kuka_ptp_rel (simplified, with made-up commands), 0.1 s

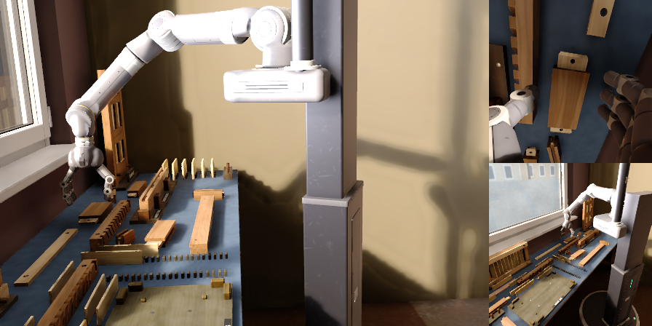R joints 11 82 30 63 -58 52 -17, 731 66 95, 2 1 -100, 86 51 2, 95, tips 0 -60 176, 30 58 178, 0 58 178, -30 58 178. Torso joints 979. Base. Camera -411 1313 529, 40 -89 -21, -92 -40 -4

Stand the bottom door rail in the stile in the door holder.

PTP_REL {A1 -0.18, A2 0.98, A3 -0.19, A4 -0.82, A5 0.03, A6 -0.33, A7 -0.11}
GRIP(90.3)
SET_thumb({thumb_x 0.0, thumb_y 4.4, thumb_z 0.0})
SET_index({index_x 0.0, index_y -3.8, index_z 0.2})
SET_middle({middle_x 0.0, middle_y -4.4, middle_z 0.0})
SET_ring({ring_x 0.0, ring_y -3.9, ring_z 0.0})
